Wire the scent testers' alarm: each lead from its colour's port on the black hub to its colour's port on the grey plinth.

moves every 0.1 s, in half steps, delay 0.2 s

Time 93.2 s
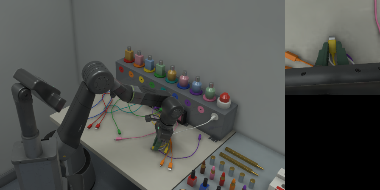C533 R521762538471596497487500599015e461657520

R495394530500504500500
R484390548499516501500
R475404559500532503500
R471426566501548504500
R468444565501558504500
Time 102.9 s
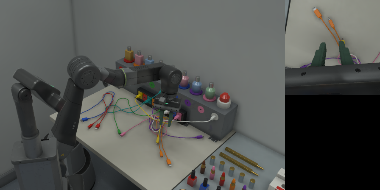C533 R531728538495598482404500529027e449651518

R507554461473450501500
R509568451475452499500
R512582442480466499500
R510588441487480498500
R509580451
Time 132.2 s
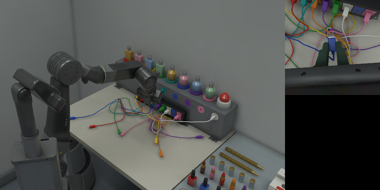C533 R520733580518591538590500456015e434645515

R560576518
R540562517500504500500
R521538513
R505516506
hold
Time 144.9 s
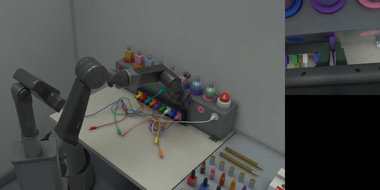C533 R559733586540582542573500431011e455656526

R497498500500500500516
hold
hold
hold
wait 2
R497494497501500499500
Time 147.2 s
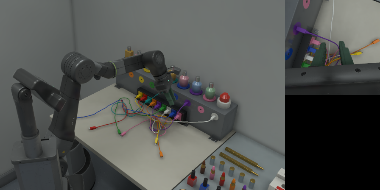C533 R541720570541590485465500406027e443651527

R479502484507560507500
R481502485505560506500
R482504487507560504500
R482506487510560505500
R482506487510562505500
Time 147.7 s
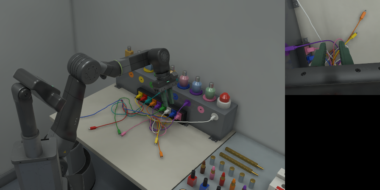C533 R536720566521594472420500440027e448654531

R484508485508562503500
R485510487508560503500
R483508488510560502500
R486510488510560499500
R488512490509560497500
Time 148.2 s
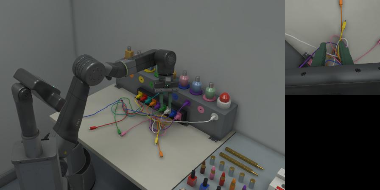C533 R532723563503596473400500492027e452656532

R489516491509560497500
R490516493509556497500
R493512496506542497500
R496508498504524499500
R497506500501510499500
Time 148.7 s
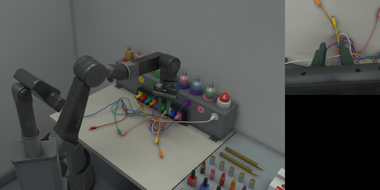C533 R530727560492598483411500545027e453655528

hold
R499498499
hold
hold
R496506501497492503500
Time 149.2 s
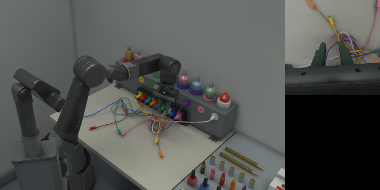C533 R529728560491599486416500555027e453655528

R493518504490484507500
R488546508480470511500
R485566511473460512500
R487564509476466509500
R491544505483478505500
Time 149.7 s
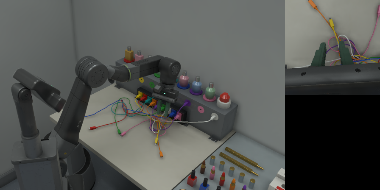C533 R529733561489597477410500544027e455658531

R494520500493488501500
R497506500
hold
hold
R497502494509500497493
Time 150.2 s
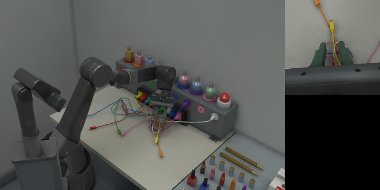C533 R527743562490592463404501527027e457662538

R495506486520500495500
R491516470531500493500
R489528459539498489500
R485542451534498490500
R483550450526500492500
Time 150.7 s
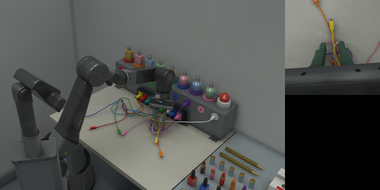C533 R526745560493597475404500527021e454657532

R490546466514500498500
R495530483
R497516494
hold
hold
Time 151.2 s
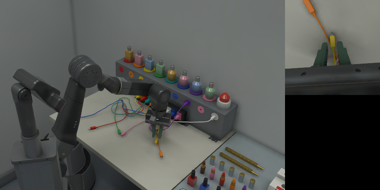C533 R523756550498600494403500526020e450652522

R497498500
R497500500
R497504500
R499508499
R499510499
R499510499
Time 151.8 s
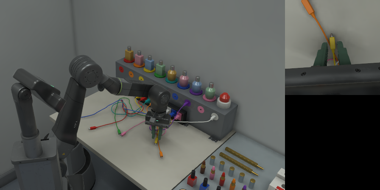C533 R523758550498600494403500526020e450652523

R497510500
R497510500
R499510499
R499510499
R499508499
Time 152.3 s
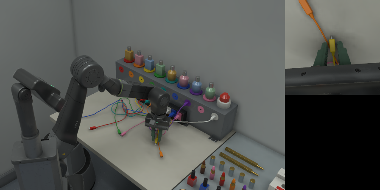C533 R523761549498600494403500526020e451653523

hold
hold
R500500500501500499480
hold
R497498500
hold
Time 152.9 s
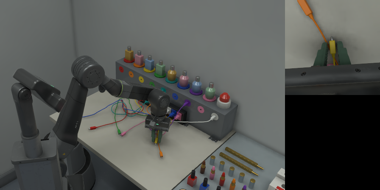C533 R523762549499600494403500526020e452653524

hold
hold
R499478499
R499454501
R499416501
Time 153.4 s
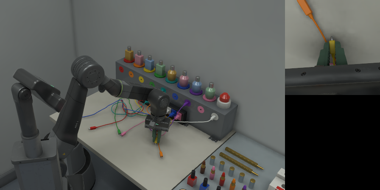C533 R523762549499600495403500526011e452653524

R498390504497496500500
R495390510496478501500
R491410520493458501500
R486434532492446500500
R480450543492440500500
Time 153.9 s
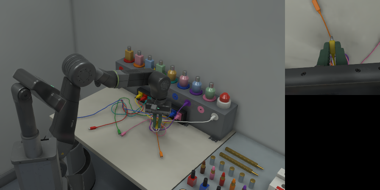C533 R523738551499600493401500515011e444649519

R478462550490438498500
R477470554490438498500
R474476557492438497500
R474480560493438496500
R471482563493438496500
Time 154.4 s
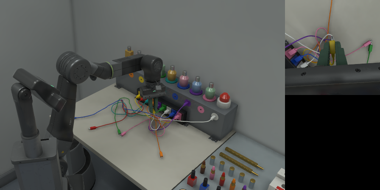C533 R518727564507599485408500461011e439648523

R472486564493438496500
R472490567493438493500
R472492567496438493500
R471492568497438491500
R471494568497438491500
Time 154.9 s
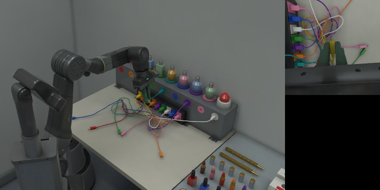C533 R511724581521597486445500417011e434648527

R472498570497438491500
R472500570500438492500
R472502573500438492500
R471502574502438490500
R472506575502438490500
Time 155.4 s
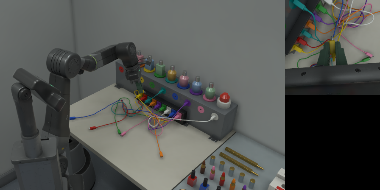C533 R504723600533595500499500400011e429648530

R473508577503438492500
R475512578504438493500
R476516580506438492500
R480526579506448495500
R488530575504460496500
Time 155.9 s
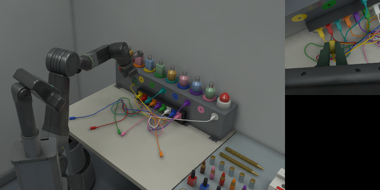C533 R497726621534592521554500416011e427649534

R497530555503476497500
R502524531
R501512513
hold
hold
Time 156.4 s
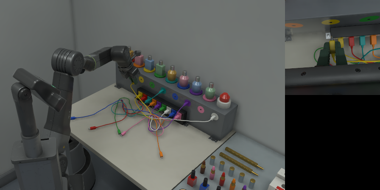C533 R496733636530590532573499432011e429654543

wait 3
R499496496
hold
R499498496
hold
hold
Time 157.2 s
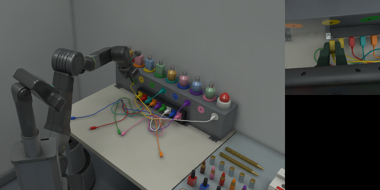C533 R496733636530590532573500432011e429654543

hold
R505496506
R514496515
R516498518
R515498516
R512496513
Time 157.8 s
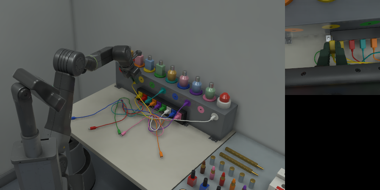C533 R498733638530590532573500432011e431655545

R510496510
R508498509
R510498507
R514498512
R516496518
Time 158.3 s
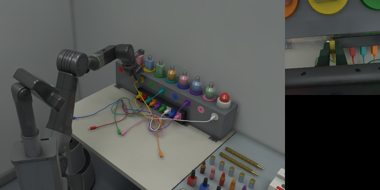C533 R501733641530590531573499432011e433658549

R514496515
hold
R504496504506500497500
R499496499
R497496497
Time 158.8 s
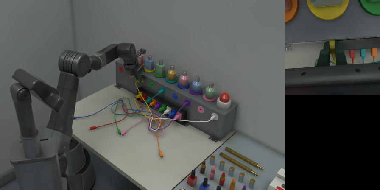C533 R502733642529591530573499432011e434660551

hold
hold
R499496499501500499516
hold
hold
hold
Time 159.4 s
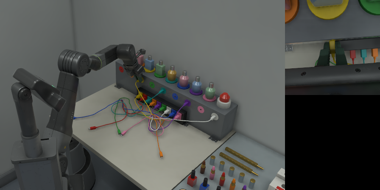C533 R502734642530590532573500432011e434659550

R497496494
R492482488
R482466478500498500500
R465452456499484501500
R453448438496468501500
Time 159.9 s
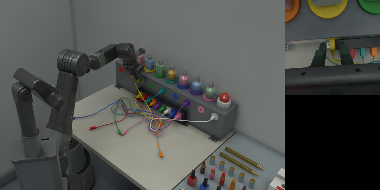C533 R501731641530590532573500432027e433658549

R449456430494454503500
R451470433494444503500
R454480439494440503500
R455484440494440503500
R458490443493440501500
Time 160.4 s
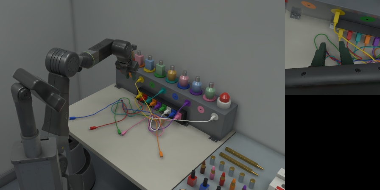C533 R490721626516591538593499463027e427649532

R459492445493440501500
R461494444492440500500
R461498444492440500500
R462500448493440498500
R464500449493440498500
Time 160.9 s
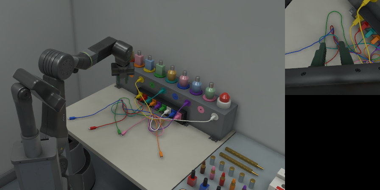C533 R479719611495594535599499517027e424645521

R463500449493440498500
R464502449494440497500
R465506451495440494500
R466506452495440494500
R466508455496442496500
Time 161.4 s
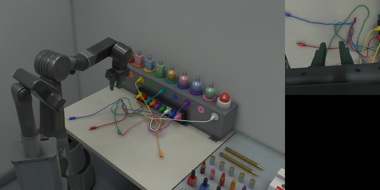C533 R470719598481596522575499566027e422643516

R468508456496442496500
R469510455496440493500
R470510457497440494500
R472514461497440494500
R474516464499440493500
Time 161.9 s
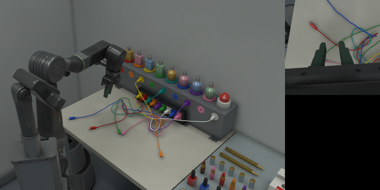C533 R462722586478597507529499596027e418642512

R477518467499440493500
R481518474500444494500
R488516484502456496500
R492512491500470497500
R497506497500486497500
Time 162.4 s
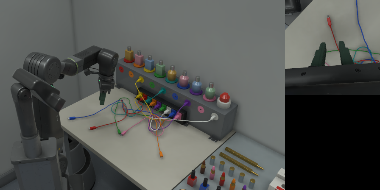C533 R456727578483598496477500597027e415641508

R499502499
hold
hold
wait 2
R500500500
R500500503
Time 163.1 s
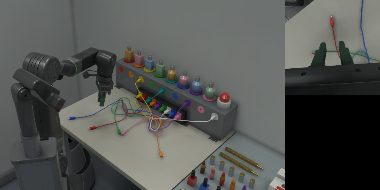C533 R455728577485599495468500595027e414641507

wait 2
R499500499
hold
R497506497498500507504
R494518497495498515500
R490542495491498525500
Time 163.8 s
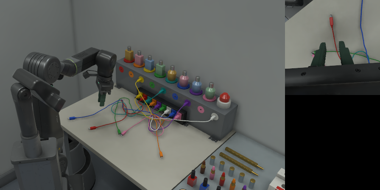C533 R456728577485599495468500595027e415641508

R482572492489498532500
R475594491491500528500
R468600489494500517500
R468588489498500507500
R472568488
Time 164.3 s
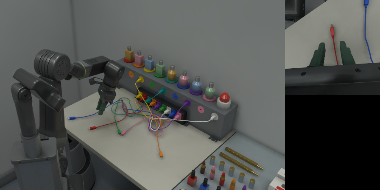C533 R452743576464592487467500594031e422644519

R478550491500500500500
R482538492
R487528495
R490518495
R494510497
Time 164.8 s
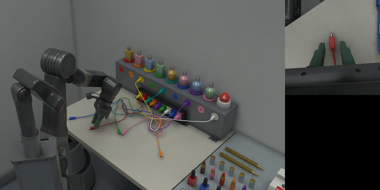C533 R446760574461591486467500594031e424646527

R497504497
hold
hold
R499498499500500500469
hold
R499500501
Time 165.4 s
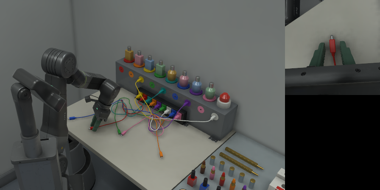C533 R444763573461591486467500594031e425647528

hold
hold
R499500499
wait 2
R503480500
R508454506
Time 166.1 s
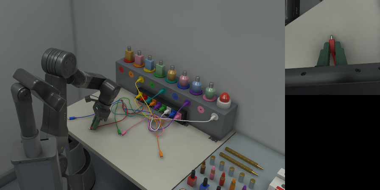C533 R444763573461591486467500594011e425647528

R516420520
R523396536500502500500
R525392553500514500500
R525402567500530500500
R520424574500548500500
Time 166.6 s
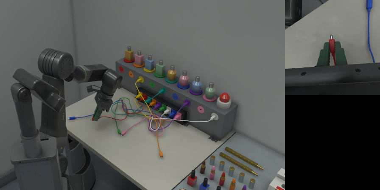C533 R448748578461591486467500594011e423645523

R516442573501560501500
R513458570501564501500
R512466565501564501500
R511474564500566500500
R511478561500566500500
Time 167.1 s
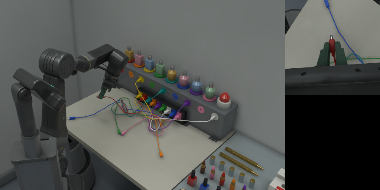C533 R453729596459591504510500600011e424645523

R509484560501564501500
R508486558503564500500
R506490560501566499500
R508490558501566499500
R508494558501564501500
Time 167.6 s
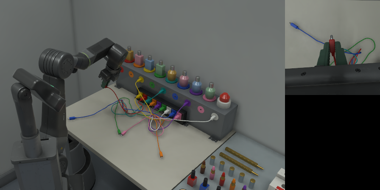C533 R457724613468591527564500577011e423645524

R508496558501564501500
R508498558500566500500
R508500558501566499500
R507502557501564499500
R508504558501564499500
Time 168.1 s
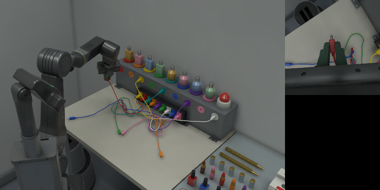C533 R459723629488591541596500527011e421646527

R508506558503566500500
R509508560503566500500
R509512560500566500500
R512518563500564500500
R513526564503554500500
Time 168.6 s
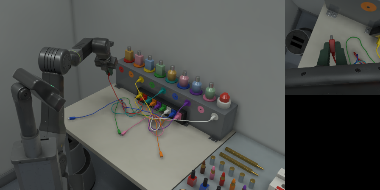C533 R461725645514590541595500468011e418650538

R516530561503542500500
R517528547501524499500
R513524529
R505512511
hold
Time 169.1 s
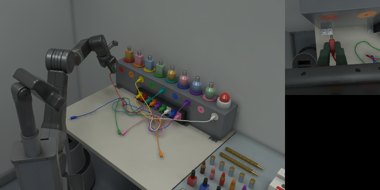C533 R466732661530590531573499432011e419661557

hold
hold
hold
hold
R499498496
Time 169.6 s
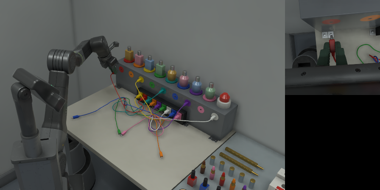C533 R466733663530590532573500432011e419662559

R499496496
hold
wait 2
R507498504
R515498513
R518500516
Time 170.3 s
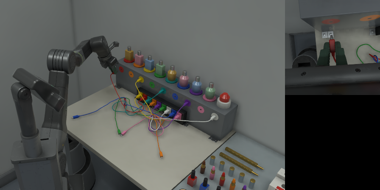C533 R466733663530590532573500432011e419662559

R515498516
R512496513
R510498510
R508498509
R510496507
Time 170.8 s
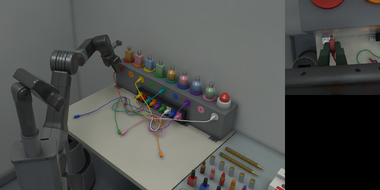C533 R470733667530590531573500432011e421665563

R514496512
R515496516
R514498515
hold
R504498504
